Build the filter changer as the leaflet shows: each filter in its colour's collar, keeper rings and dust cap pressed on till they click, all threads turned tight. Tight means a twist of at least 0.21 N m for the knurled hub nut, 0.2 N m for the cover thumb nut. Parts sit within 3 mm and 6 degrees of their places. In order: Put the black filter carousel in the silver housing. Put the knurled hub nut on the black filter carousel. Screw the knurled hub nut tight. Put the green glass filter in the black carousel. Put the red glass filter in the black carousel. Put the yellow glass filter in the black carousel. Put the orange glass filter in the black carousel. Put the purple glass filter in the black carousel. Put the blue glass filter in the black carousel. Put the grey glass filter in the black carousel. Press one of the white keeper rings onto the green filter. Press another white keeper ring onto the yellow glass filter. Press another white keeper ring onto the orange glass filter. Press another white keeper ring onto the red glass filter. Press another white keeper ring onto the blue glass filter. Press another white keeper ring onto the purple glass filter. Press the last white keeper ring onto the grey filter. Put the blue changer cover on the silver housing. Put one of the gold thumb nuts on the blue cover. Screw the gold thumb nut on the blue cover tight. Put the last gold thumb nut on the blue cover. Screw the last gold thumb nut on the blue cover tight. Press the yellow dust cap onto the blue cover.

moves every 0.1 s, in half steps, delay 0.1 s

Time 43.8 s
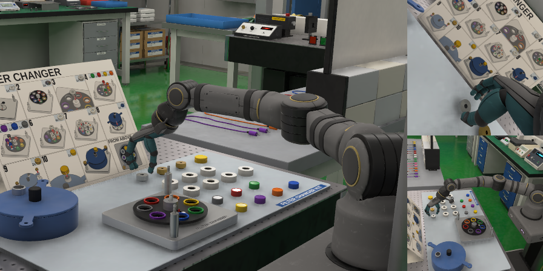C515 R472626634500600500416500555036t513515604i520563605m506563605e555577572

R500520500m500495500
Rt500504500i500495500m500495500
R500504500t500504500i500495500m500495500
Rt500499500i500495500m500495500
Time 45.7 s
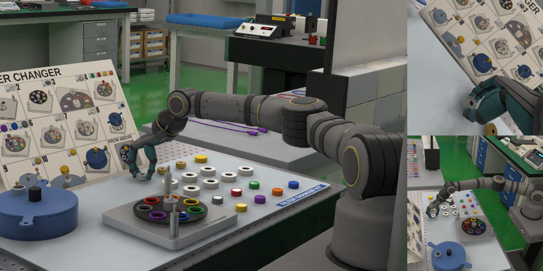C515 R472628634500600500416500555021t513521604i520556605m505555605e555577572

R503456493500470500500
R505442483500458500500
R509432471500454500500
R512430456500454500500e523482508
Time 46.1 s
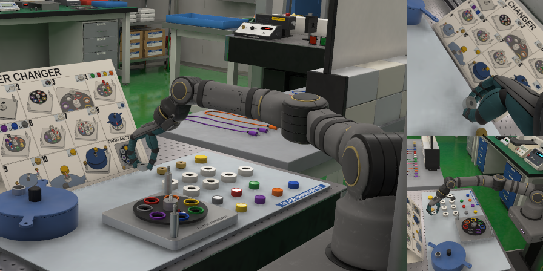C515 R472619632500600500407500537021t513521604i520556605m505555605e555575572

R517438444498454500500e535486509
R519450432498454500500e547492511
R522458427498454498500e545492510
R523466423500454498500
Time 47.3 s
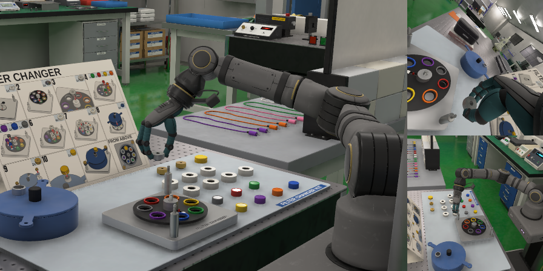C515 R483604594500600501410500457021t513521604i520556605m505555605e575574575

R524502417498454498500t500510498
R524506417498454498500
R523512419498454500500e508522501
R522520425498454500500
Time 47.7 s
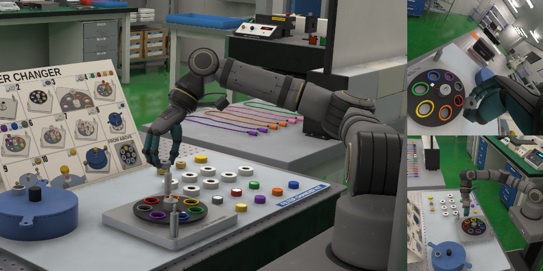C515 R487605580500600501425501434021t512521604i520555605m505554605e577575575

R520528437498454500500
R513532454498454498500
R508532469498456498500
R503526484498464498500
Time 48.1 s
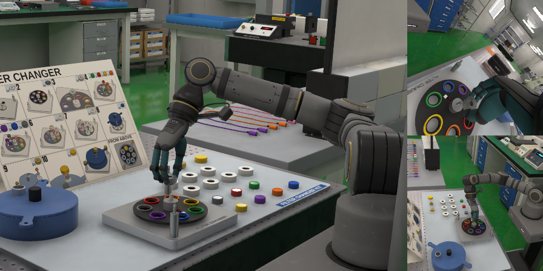C515 R490610570500600500445500416021t512521604i520555605m505554605e575579575

R501520492498474500500
R502512498500484500500
hold
hold
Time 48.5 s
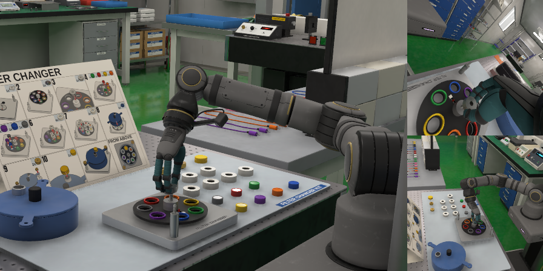C515 R490613569501600500456500410021t512521604i520555605m505554605e573580575

hold
R498500498
R498502498
R498506498
R500510500
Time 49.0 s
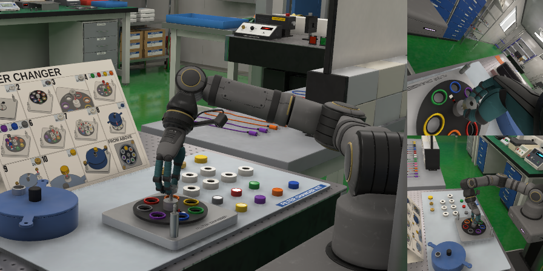C515 R490613569501600500456500410021t512521604i520555605m505554605e573580575

R500512500
R500512500
R500512500
R500508500
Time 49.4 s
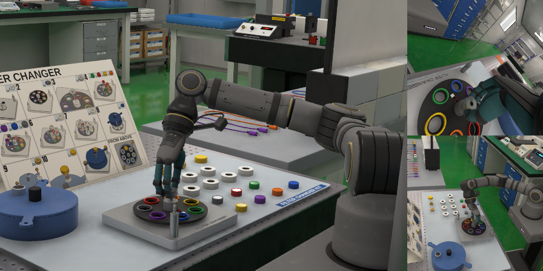C515 R490615569501600500456500410021t512521604i520555605m505554605e573581575

hold
hold
R498502502500546500500t501516496i499493499m500495499e543508500
R498504502500590500500t501517495i499493498
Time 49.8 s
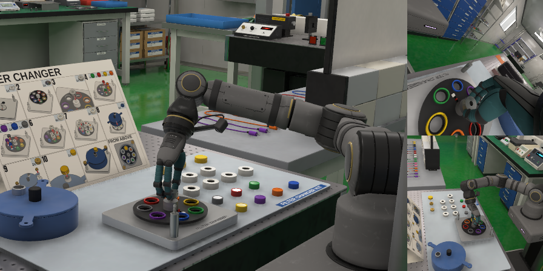C515 R490615569501600500452500412021t512521604i520555605m505553604e574581575

R500502502500626500500e607484494
R500502502500636500500m500495498e602460487
R500502500500638502500
R500502500502638502500e559412478
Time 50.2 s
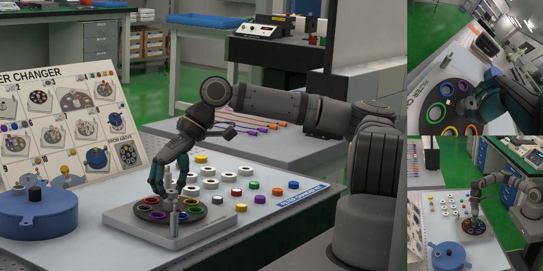C515 R490615570502600500405502470020t511521604i520555605m505553605e591576574

R500502498502636502500
R500502498500636502500t504517495e487404481
R500502500500636502500
R498502500502636502500e422434494
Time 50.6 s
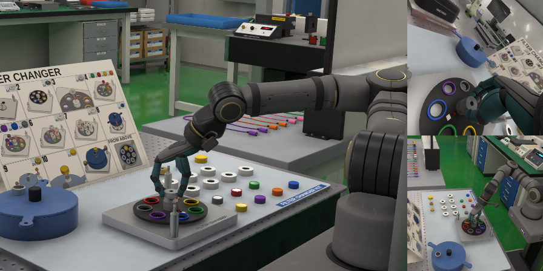C515 R491616570502600499412502547020t510522604i520555605m505554605e591559570

R498502500504638503500t506516496i499492498m499493498
R498502500504638503500e377464493
R498502502504638501500
R498502500502638500500
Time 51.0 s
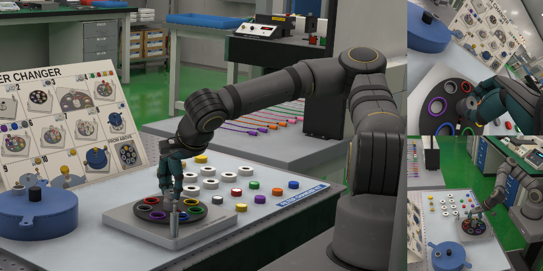C515 R491616570500600499473501596020t510521604i520554605m504554605e574552569

R498502500502638498500e371476462
R498502500502638498500e378460443
R498502500502638498500t507517495e385454428
R498502502502638498500e396464426
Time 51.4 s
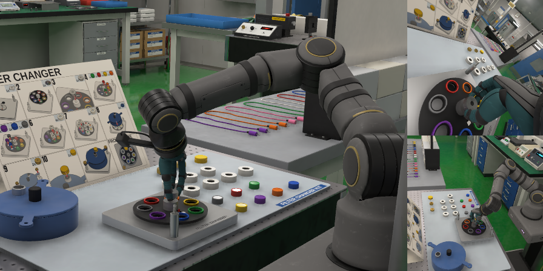C515 R491616569501600499550500586020t510521604i520554605m504553605e553546561

R498502502502638500500e409482430
R496500501502630500500e424496441
R495500503502594500500
R495500503
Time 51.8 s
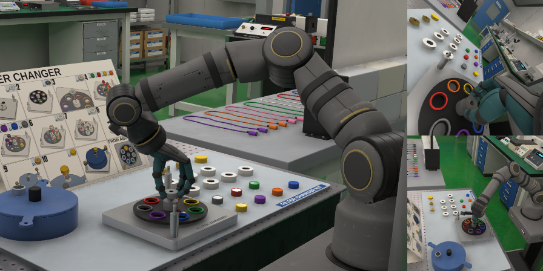C515 R491616569501600500596499529020t511522604i520555605m504554605e540544551

R497500504500516500500
hold
hold
R497502504500494502500t505512497i499493498m501495498e500492492
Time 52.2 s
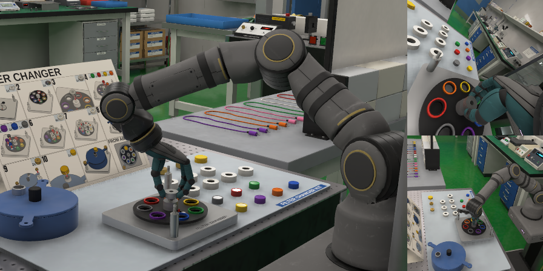C515 R491616569501600500597499522020t512522604i520555605m504554605e539545551

R497502504500482502500t502504499i499498499m500498499e501482484
R497500504500444502500t500499500i500501500m500501500
R497500504500402500500t500499500i500501500
R497500504500372500500t500498500i500501500m500501500
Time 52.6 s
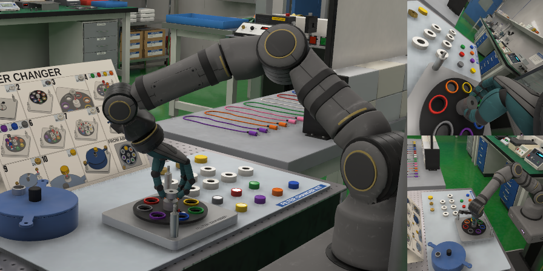C515 R491616569500600500589500546023t512521604i520557605m504556606e541539548

R498498500498360498500t500497500i500502500m500502500
R500496500498358500500t500494500i500506500m500507500e579430470
R500498500500358500500m501507499
R502498500500358500500t501497500m501505499
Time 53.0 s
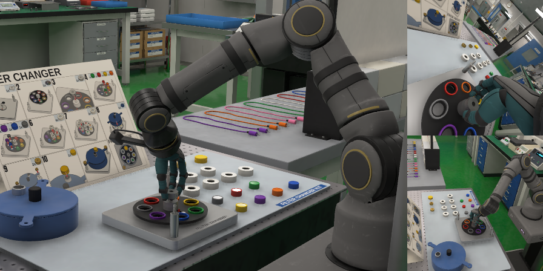C515 R490616570500600500525500597033t512516604i520562605m504562605e553527542

R502500498500360500500e587450457
R502498498498360500500
R502500498498360500500t500500501
R502500498498366500500e572498516
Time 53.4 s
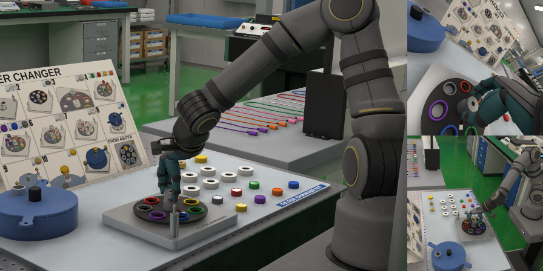C515 R491616569501600500445501584036t512515604i520563605m505564605e567520536

R500502500498374500500
R499498504498384502500
R497494507497388504500
R499490508497390504500
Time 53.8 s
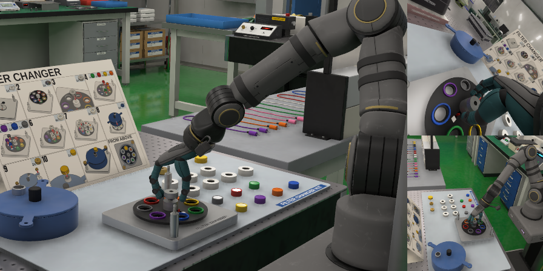C515 R491616569502600501404502527036t512515605i520563605m505564605e583531553

R499492506497382504500
R499496504498370502500e511690596
R500500502498362500500
R500502502498358500500
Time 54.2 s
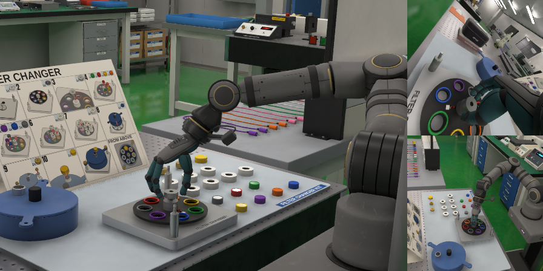C515 R491615569500600501410501456035t512515605i520563605m505564605e590562571

R500500500498356498500e387576526
R498500500498356498500
R498498500498358498500
R498498500498364498500t500504500i500497500m500498501
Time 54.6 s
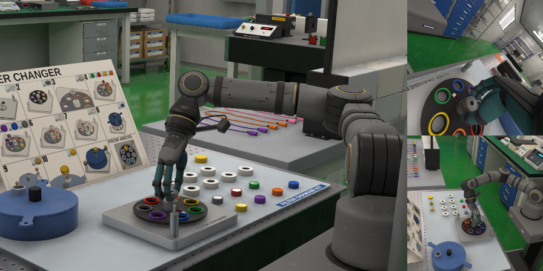C515 R491615570500600500473500404035t512515605i520563605m505564605e570572575

R500498498500398498500t500506500i500495500m500496501
R500498498500438498500m500496500
Rt500505500i500495500m500495500
R500498500502492498500i500495500m500494500
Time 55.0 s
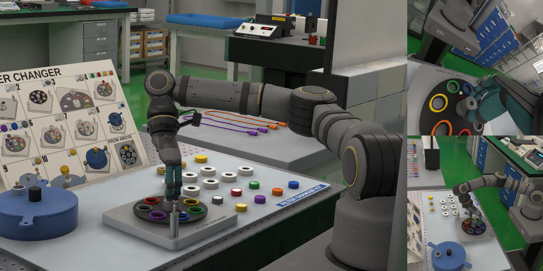C515 R491615569500600499520499402026t512520605i520558605m505560605e557572572

Rt500500499i500495500
Ri500499500m500495500
Rt500503499i499499499m500499499
R500498502500508500500t501510498i499496499m500497498
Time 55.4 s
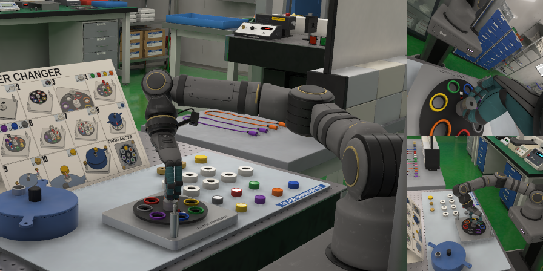C515 R491615569500600500520500402023t513520604i520556605m505556606e557572572

R500498502500544500500t501515497i499493499m500495498
R500498502500586500500i499493499
R502500500500618500500t501512497i499493498
R502500500500630500500t501513497i499492498m500494498e624482511
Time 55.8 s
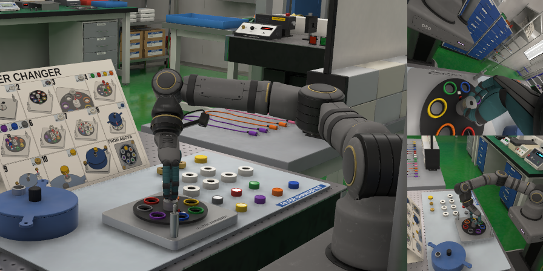C515 R491615569501600501482501402021t512522604i520556606m505556605e567570574

R500500500500632502500t502514496i498492497
R500498500500634502500t503516495i498492497m500493497
R500500500500634502500t503517495i498491497e599424470
R500500500500632502500
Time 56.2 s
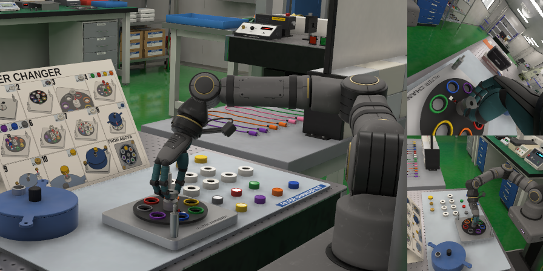C515 R491615570501600501418502444020t512522604i520555605m505555605e586563572

R500500498500626502500
R500500498500620502500
R500502498500614502500
R500504498500610500500
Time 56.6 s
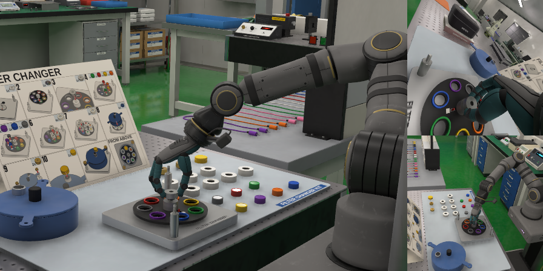C515 R491615569501600500401501513020t511522604i520555605m506555605e587536558

R500504498500606500500e368366316
R500498500502604500500
R500494500502604502500
R498494502504610501500t506516496m499492498
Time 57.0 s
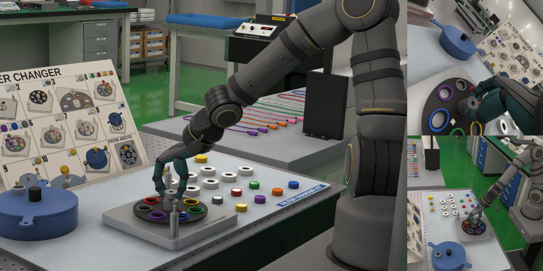C515 R491616569501600499426502568020t510523604i520555605m505556605e567518531

R498496502504620501500e450512507
R498498502504628501500
R498498502502632500500
R498498502502634498500
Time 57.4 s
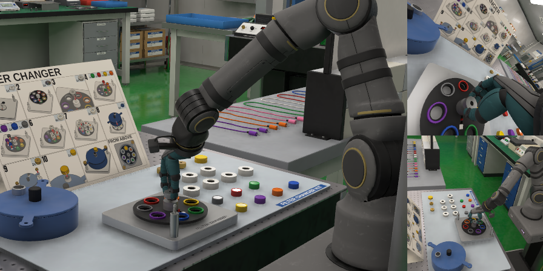C515 R491615569499600499489500599020t513522605i520555605m504555605e558521533

R498498500500634498500
R498498500500634498500
R498498500500632498500e424568539
R498498500500632498500
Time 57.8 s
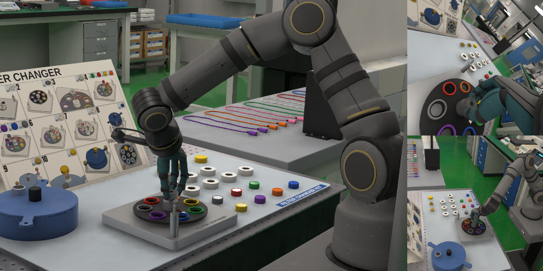C515 R491615569499600500563501578020t512522605i520555605m504555605e545530540

R498500500500632498500
R498498500500606498500
R498498500498564498500
hold
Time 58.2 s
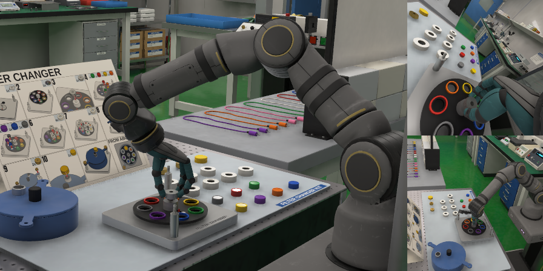C515 R491615569500600501597500524020t512523605i520555605m504555605e537540544

hold
hold
R500498500500494500500t502512497i499494498m500495498
R500498500500482500500t501503499i500498499m500498499
R500498500500442500500t500499500i500501500m500501500
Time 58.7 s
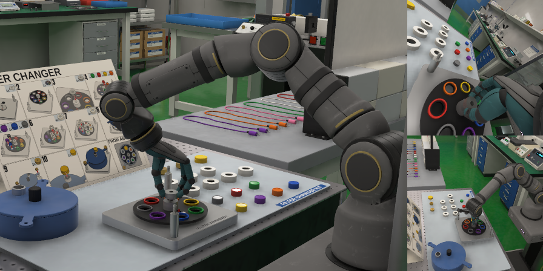C515 R491615569500600500597500523020t512523605i520556605m504556605e537540544

R500498502498402498500t500499500i500501500m500501500
R498498500498370498500t500498500i500502500m500502500
R500500500498360498500t500498500i500502500m500502500e567432468
R500500498500358500500t500494500i500506500m500506500
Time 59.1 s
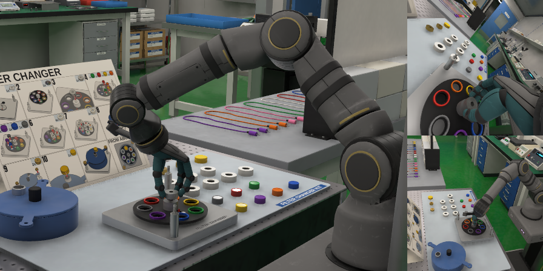C515 R490615570500600500570500571025t512520605i520557605m504558606e544530539

R502500500500360500500m501507500
R500498498500360500500t500496500m501504500
R502500498498360500500
R502500498498358500500
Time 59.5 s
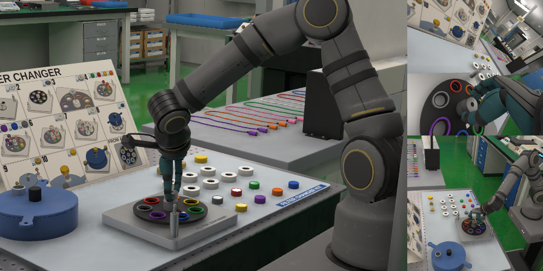C515 R490615569501600500494500600036t512515605i520563605m505564606e558520532

R502502500498362500500e563480479
R502502500498374500500
R500502502498388500500
R497502504498396502500
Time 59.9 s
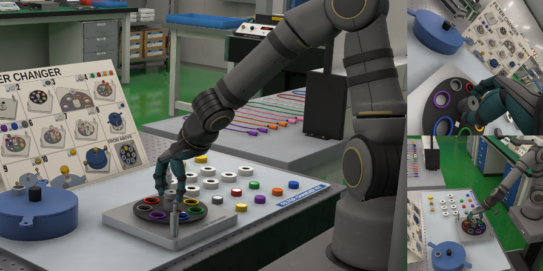C515 R491616569503600500425502566036t512515605i520563605m505564606e568518531

R497496506497396504500e623594670
R497490507497390504500e624634674
R499488508497380504500e597668657
R497494506496370501500
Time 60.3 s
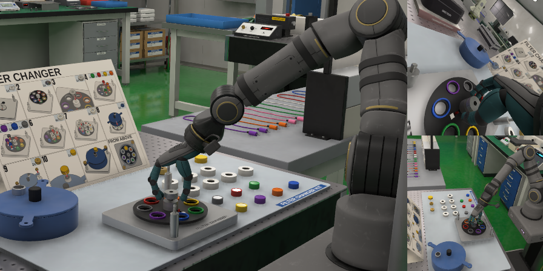C515 R491616569502600502400502509036t512515605i520563605m505564606e586537558

R497498504494362501500
R500500502494360499500
R500502500496358499500
R500502500496358499500
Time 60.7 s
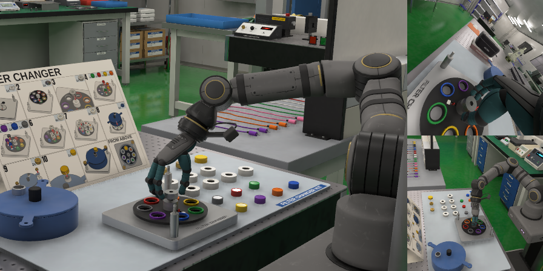C515 R491615570501600501424501435036t512515605i520563605m505563606e582562573

R498500500496358497500e369554506
R500500500498360498500t501503500i500499500m500498500
R500500498498386498500t501507500i500495500m500494500
R500500498498426498500
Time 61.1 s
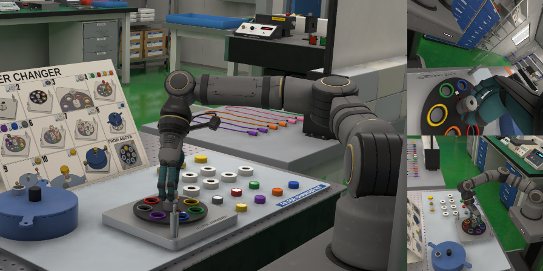C515 R491616570499600501497500400034t512516605i520563605m505563606e561569573

R500498498499466496500t500506500i500495500m500494500
Rt500505500i500495500m500494500
Rt499500500i500495500m500494500
Rt500502499i500499500m500499499
